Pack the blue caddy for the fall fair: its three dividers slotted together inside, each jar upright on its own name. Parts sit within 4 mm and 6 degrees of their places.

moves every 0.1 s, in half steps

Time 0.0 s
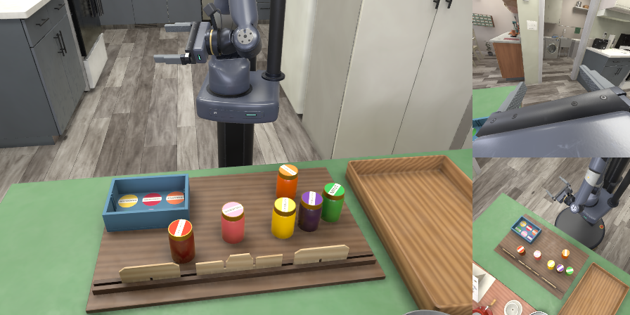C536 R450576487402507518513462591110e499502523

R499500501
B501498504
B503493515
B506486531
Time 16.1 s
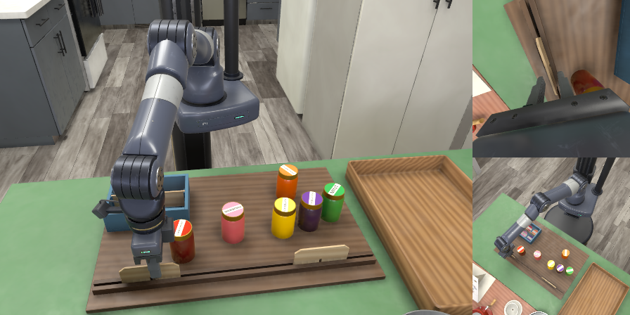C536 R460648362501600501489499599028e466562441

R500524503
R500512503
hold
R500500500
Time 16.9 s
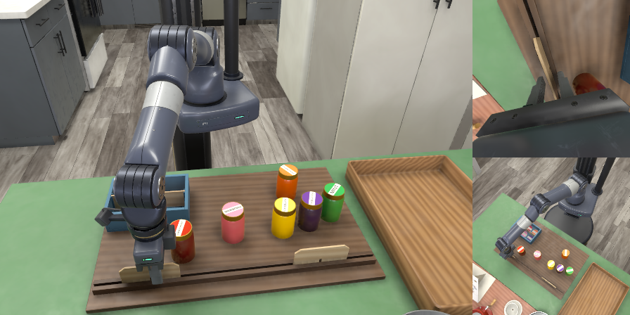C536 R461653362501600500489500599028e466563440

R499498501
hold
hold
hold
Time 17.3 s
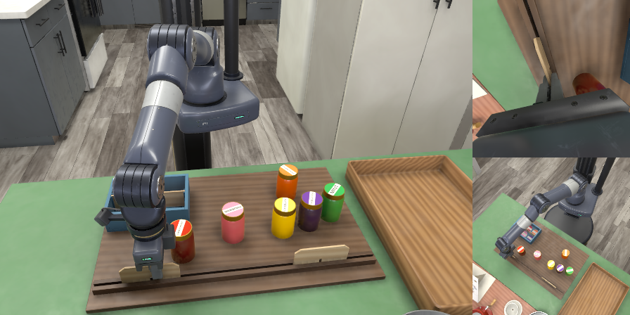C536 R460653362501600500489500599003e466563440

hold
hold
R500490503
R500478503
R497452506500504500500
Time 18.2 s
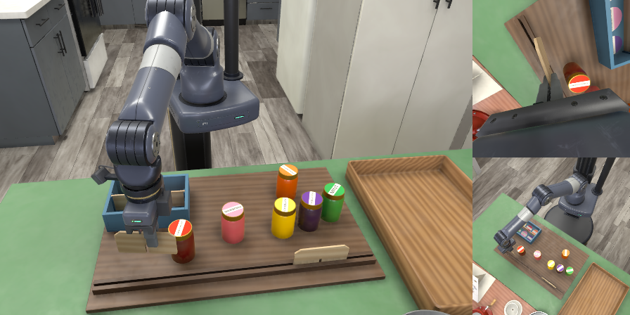C536 R460633368501600500507500600003e466549446

R493456543500538500500
R492470544500538500500
R494478546500536500500
R494486546500538500500
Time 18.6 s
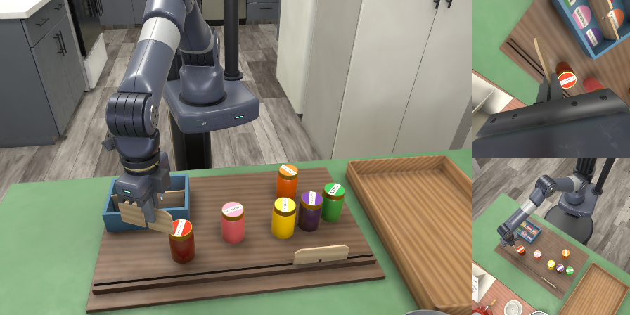C536 R458628378501600500535500594003e466536454

R495490544500538500500
R495494544500536500500
R493498543500536500500
R493500543501538499500
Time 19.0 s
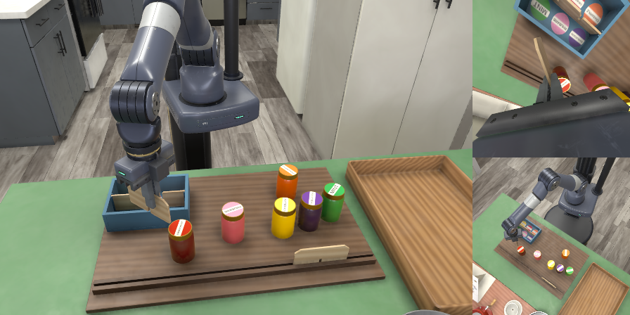C536 R457627387501600499560500580003e466529460

R493502543501538499500
R492504544500538500500
R492506544500536500500
R495506544500536500500
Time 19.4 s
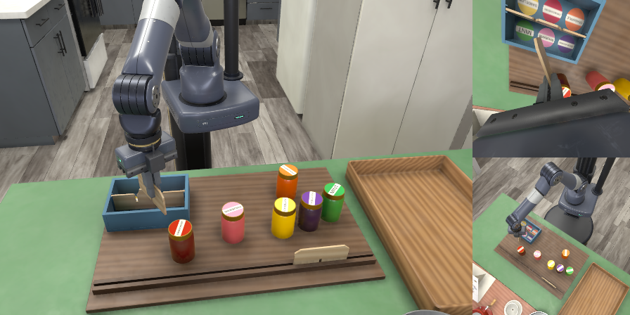C536 R456628396501600499581499559003e465524466

R495506544501538501500
R495506544501538501500
R492508544500536500500
R493508543500536500500
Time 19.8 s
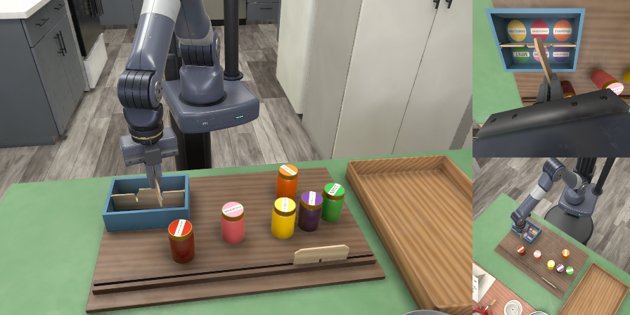C536 R455630405500600500593500537003e465520471

R495510541500536500500
R494512536500530500500
R494514530500524500500
R498514520500516500500
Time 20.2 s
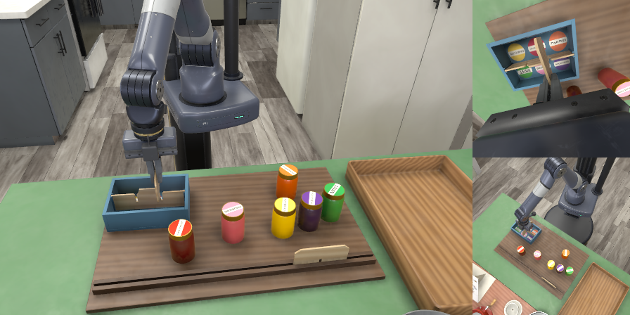C536 R454633413500600499599500513003e464517474

R499514513500510500500
R499510507500506500500
R500506503
hold
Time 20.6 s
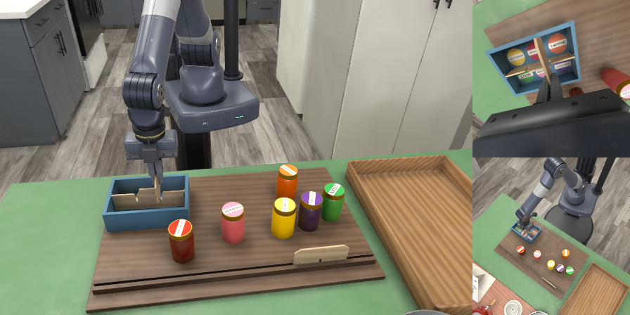C536 R454635414500600499600500509003e464517474

R499500501
hold
hold
R501502501
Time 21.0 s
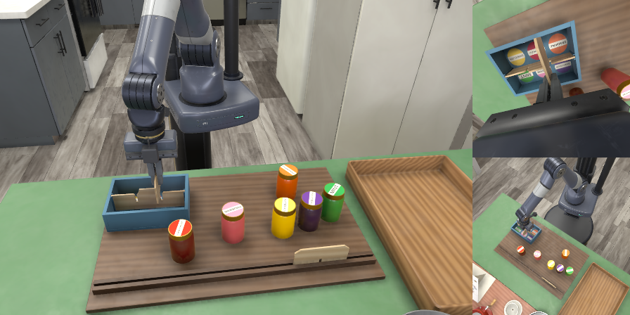C536 R454635414500600499600500509003e464518473

R500506500
R500512500
R500516500499502499500
R501514501
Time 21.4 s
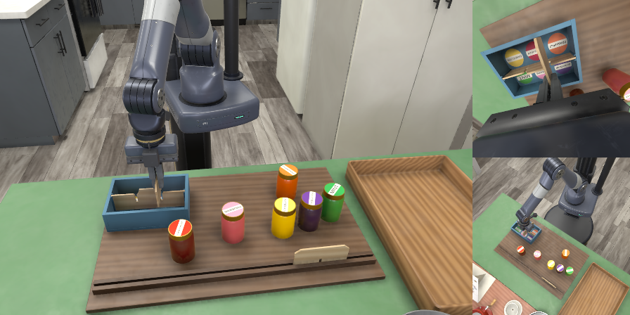C536 R454638414501600499600500509003e464519472

R500508503
hold
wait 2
R500500500
R500504500
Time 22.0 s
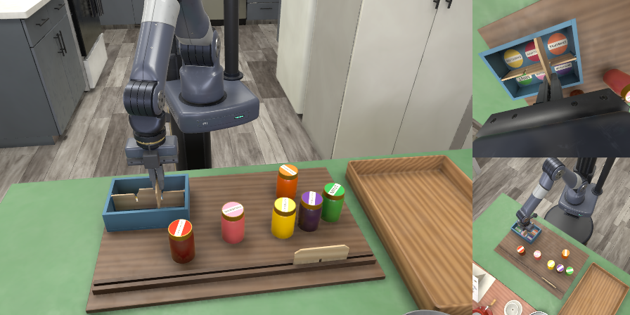C536 R454639414501600499600499508003e463519471

R500508500501500501500
R499508501
R499508501
R500510503
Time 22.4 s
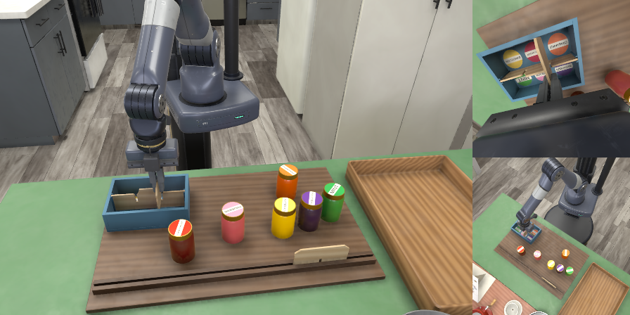C536 R454641414500600500600500508003e463520470

R501510501
R501510501
R500508500
hold
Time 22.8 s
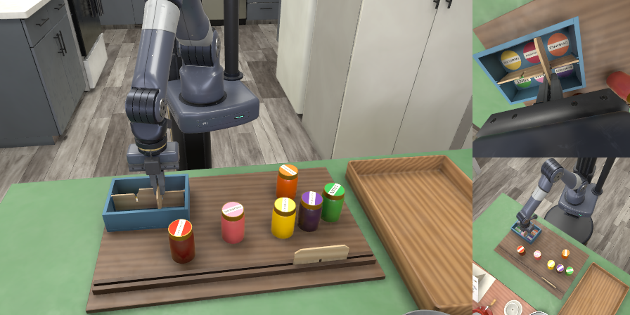C536 R454643414500600500600500508003e463521469

R499498501
hold
hold
R500506500
R500516500
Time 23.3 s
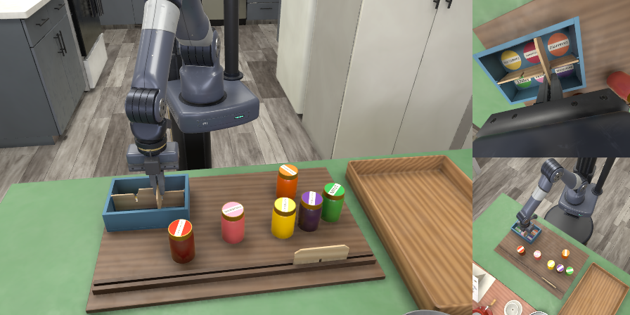C536 R454644414500600500600500508003e463521469

R501530501497498500500
R500540503
R499536501
R500524500
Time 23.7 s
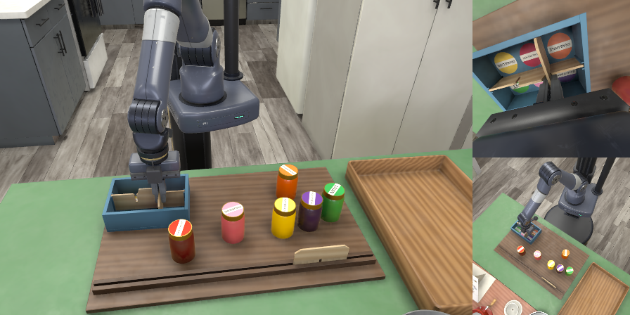C536 R454650414500600499600500509003e463525465

R500508500
R501500501
R501498501
hold
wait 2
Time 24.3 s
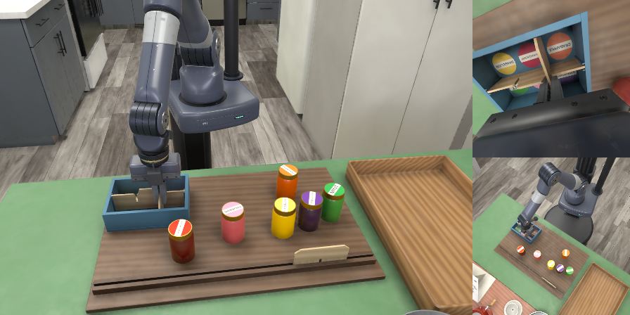C536 R454651414500600499600500509003e463525465

R499498501500500500525
hold
hold
hold
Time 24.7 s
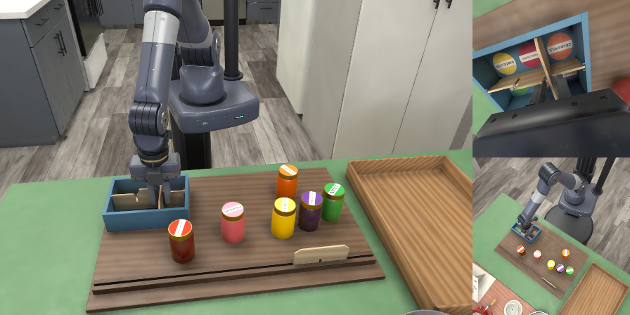C536 R454651414500600499600500509027e463525465

hold
hold
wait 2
R500492500
R501480501500502500500
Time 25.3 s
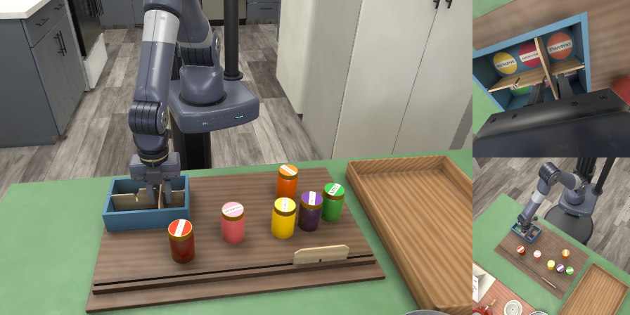C536 R454650414500600499600500509028e463525465

R508454497501506499500
R520434493503510500500
R538430486507520501500
R554438479513528501500
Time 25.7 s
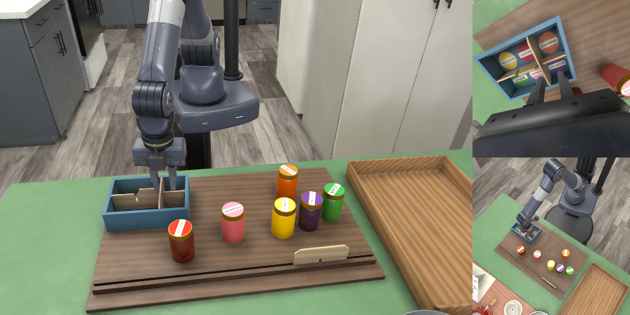C536 R460637411500600503600500497028e466520470

R564456475514532499500
R565472473513534498500
R567484474514536497500
R568490473514536497500
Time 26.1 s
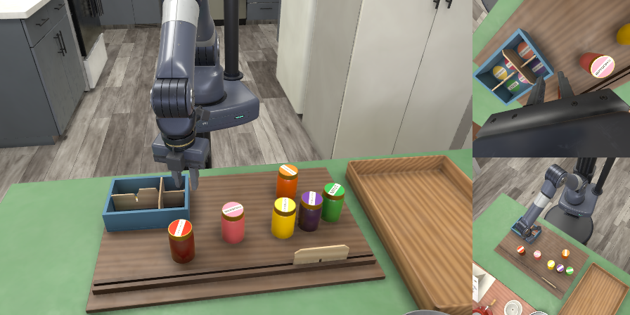C536 R474631405504599513596500472028e472523467

R568496473513534495500
R567500474512534492500
R568504473512534492500
R567506472512534492500
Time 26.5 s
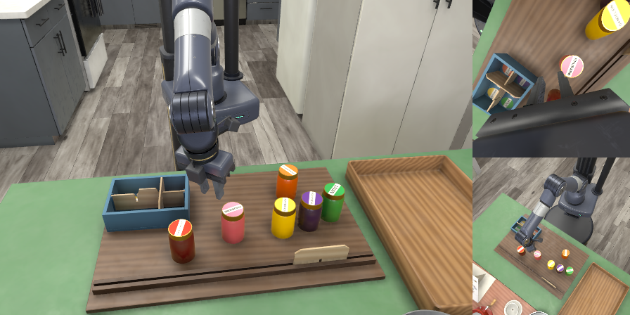C536 R489631398512597521585500448028e477530459

R567506472511534491500
R567508472508534491500
R568510473508534491500
R568512473509534490500
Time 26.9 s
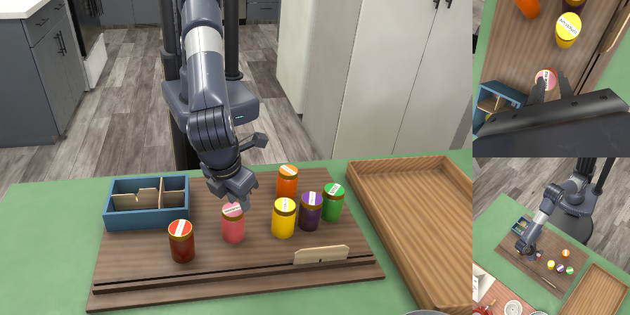C536 R504633391524594523569500427028e481538453

R568512470508534488500
R568512470508534488500
R568512470508534488500
R568512470507534487500
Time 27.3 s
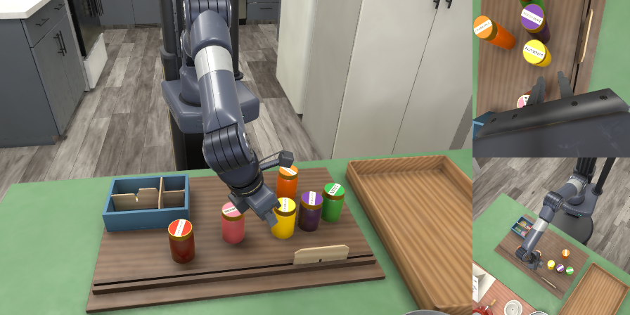C536 R519636384538590521548501412028e485547448

R569510469504534487500
R568510467504534487500
R565510467504534487500
R562512470502532486500
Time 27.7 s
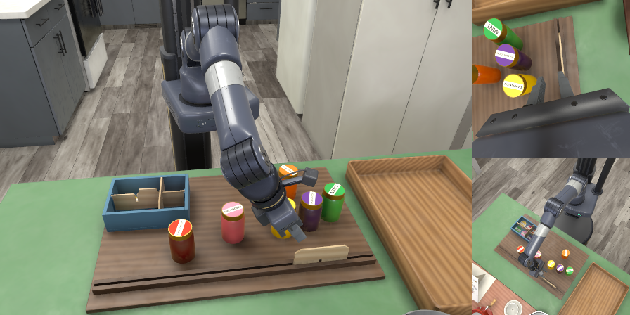C536 R534639377551585513524501403028e489554445

R551508476501526487500
R536504481500518492500
R524502489500512494500
R514502494500508497500
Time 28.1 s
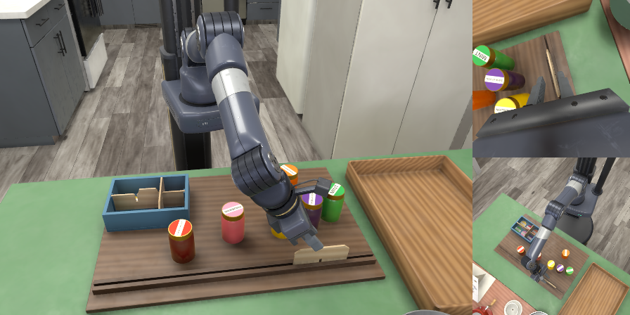C536 R542641373557582506511500401028e492558444

R507500498
R504498498499502499500
hold
hold
hold
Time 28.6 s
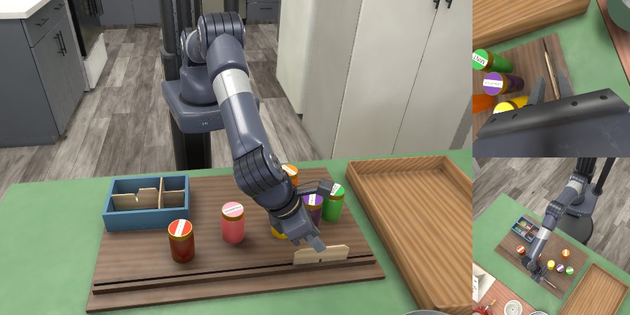C536 R543641372557582505510499400028e492558444

R499502501
R499510501
R499524501
R497534503501498499500
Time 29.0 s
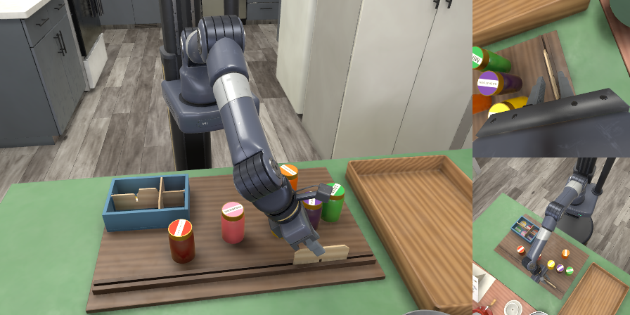C536 R543643372557582505510499400028e492560444

R497538503
R497534503
R497524503
R499512501
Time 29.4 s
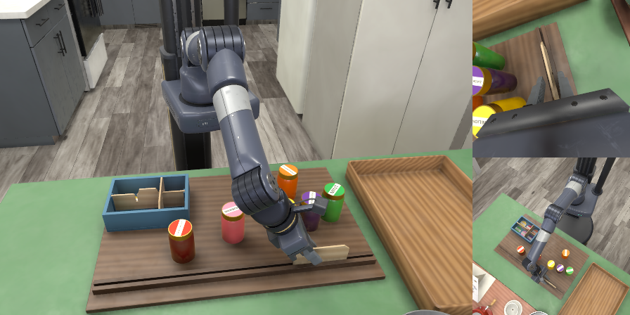C536 R542651372558581506511500401028e492564442

hold
R499500501
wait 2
R499498501500500500472
hold
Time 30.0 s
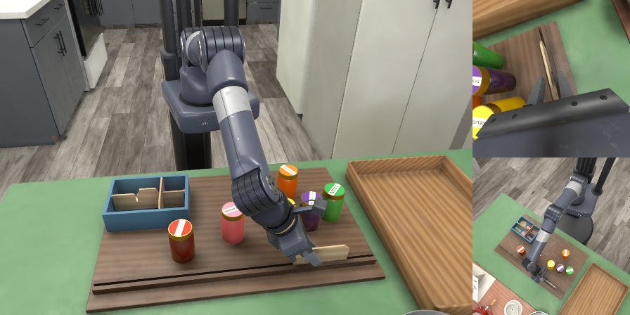C536 R542651372558581506511500401024e492565442

hold
hold
hold
hold
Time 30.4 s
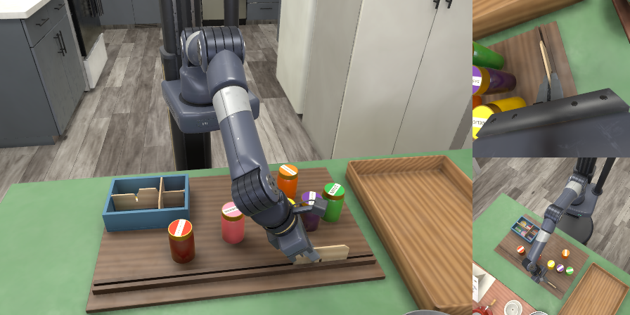C536 R542651372558581506511500401003e492565442

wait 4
R499492501
R497480503
R490456505500504500500
R482434508500508500500
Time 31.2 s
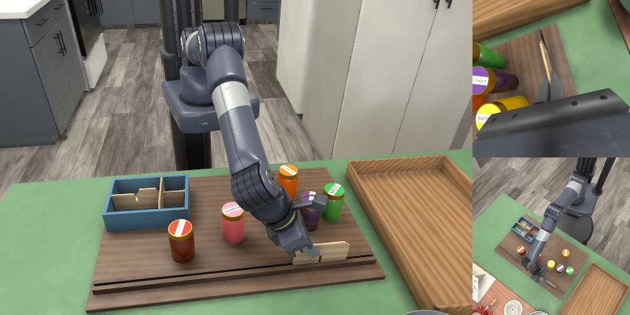C536 R541647372558581506510500400003e492561443

R463422517500516500500
R444422525500524500500
R429436530500530500500
R422452535501534501500
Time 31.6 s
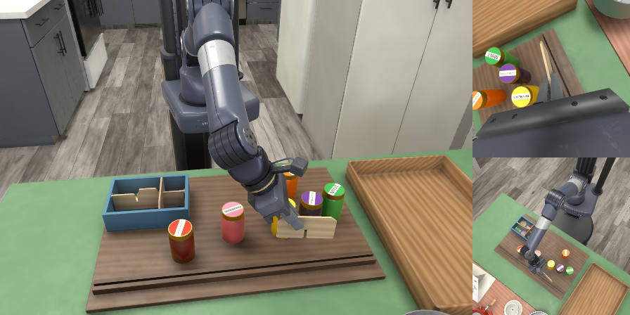C536 R530632377558581495493500400003e485541452

R418466536501536501500
R418474536500536500500
R418482536500536500500
R418488536501536501500
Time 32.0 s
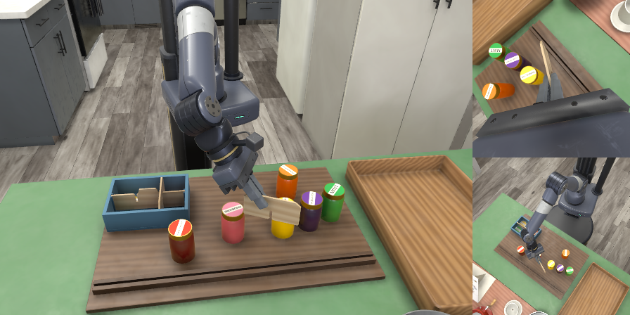C536 R513626385555581480466500406003e477526463

R415492536500536500500
R415494536500536500500
R418496536500536500500
R418500536501534501500
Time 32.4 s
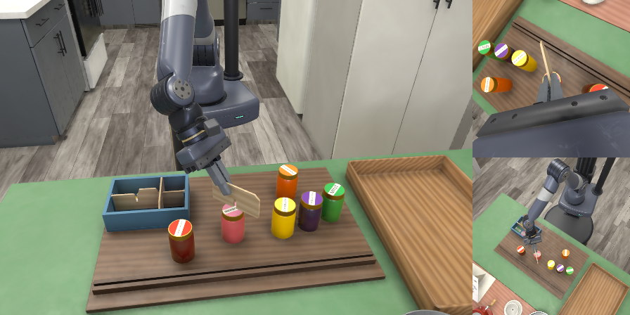C536 R497625393548581468444500417003e470517473

R417502538501534501500
R415502536500536500500
R415500536500536500500
R415502536500536500500
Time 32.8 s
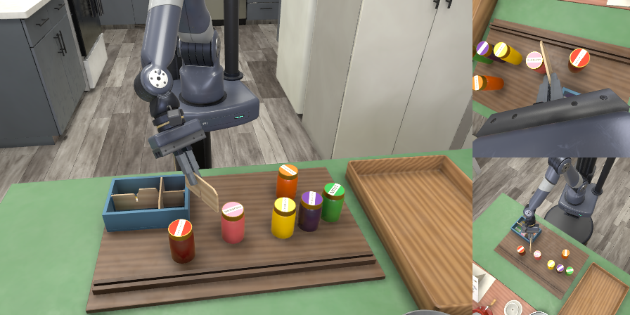C536 R479625401538581456424501435003e465512481

R417502538501536501500
R415502539501536501500
R414502538500536500500
R414504538500536500500
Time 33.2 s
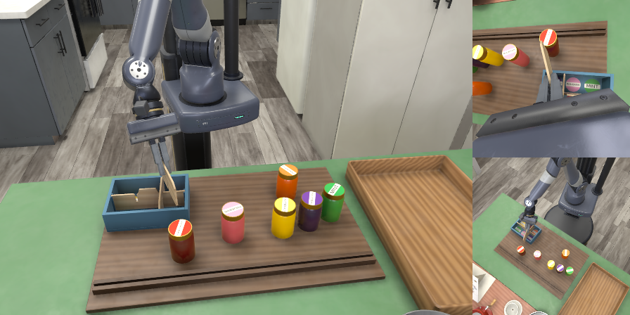C536 R458626410523582447408501462003e460509488

R417508538501536501500
R421514536501534501500
R435522530499528501500
R453526522499520501500
